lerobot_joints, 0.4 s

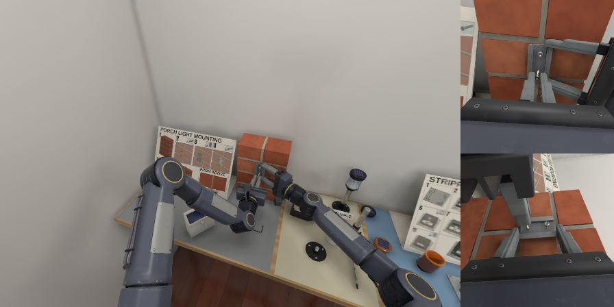R joints 24 96 77 69 -15 12 0, 696 100 183, 52 86 0, -1 1 100, 63. L joints 14 63 25 103 -2 -73 -41, 669 123 164, 100 0 0, 0 -100 0, 8. Torso joints 517. Base. Camera 56 29 746, 76 27 -59, 33 -94 0
{"right_j1.pos": 24.4, "right_j2.pos": 96.4, "right_j3.pos": 76.8, "right_j4.pos": 68.7, "right_j5.pos": -15.5, "right_j6.pos": 11.9, "right_j7.pos": -0.4, "right_grip.pos": 58, "left_j1.pos": 13.5, "left_j2.pos": 62.8, "left_j3.pos": 24.8, "left_j4.pos": 103.1, "left_j5.pos": -1.6, "left_j6.pos": -72.9, "left_j7.pos": -41.3, "left_grip.pos": 7, "t1.pos": 517.1, "forward.pos": 0.0, "left.pos": 0.0, "turn_left.pos": 0.0}

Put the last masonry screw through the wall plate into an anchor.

{"right_j1.pos": 24.3, "right_j2.pos": 96.4, "right_j3.pos": 76.8, "right_j4.pos": 68.6, "right_j5.pos": -15.4, "right_j6.pos": 11.7, "right_j7.pos": -0.3, "right_grip.pos": 49, "left_j1.pos": 13.3, "left_j2.pos": 63.0, "left_j3.pos": 24.7, "left_j4.pos": 101.7, "left_j5.pos": -1.6, "left_j6.pos": -71.8, "left_j7.pos": -41.2, "left_grip.pos": 0, "t1.pos": 517.1, "forward.pos": 0.2, "left.pos": 0.0, "turn_left.pos": 0.0}
